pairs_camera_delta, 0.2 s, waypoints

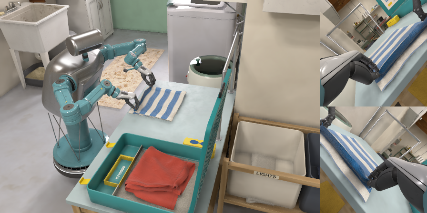R -148 5 1844, 36 78 52, 93 -25 -27, 0, tips 17 39 124, 22 54 126, 6 50 125. L -63 -144 2051, 31 87 40, -79 -1 62, 0, tips 19 -44 122, 24 -58 126, 5 -52 124. Base. Camera 1893, -4 -82 -57

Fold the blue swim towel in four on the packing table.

R: position x=-4 y=-1 z=+1 rotation rx=+0.1 ry=-0.3 rz=+0.4 thumb thumb_x=-1 thumb_y=+0 thumb_z=-1 index index_x=-1 index_y=+2 index_z=-2 middle middle_x=-2 middle_y=+8 middle_z=+0 | L: position x=-3 y=-1 z=+1 rotation rx=+0.6 ry=-0.3 rz=+0.3 thumb thumb_x=-3 thumb_y=+5 thumb_z=+1 index index_x=-3 index_y=+1 index_z=-2 middle middle_x=-1 middle_y=-7 middle_z=+1 | base forward=+0 left=+0 turn_left=+0.0
